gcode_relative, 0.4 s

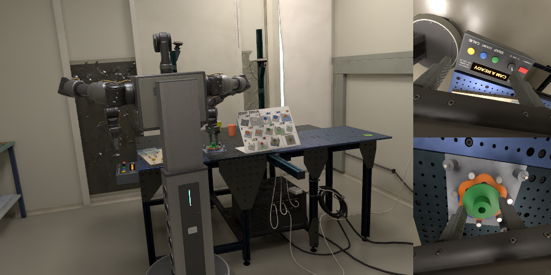R 432 -380 70, 0 0 -100, 98 22 0, 56. L 413 265 148, 0 0 -100, 100 0 0, 102. Base. Camera -1632 426 574, 92 -34 -20, -36 -93 -7

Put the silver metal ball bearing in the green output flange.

T1 G91 G1 X0.4 Y-0.3 Z14.6 A0.0 B0.0 C0.0 S55.7
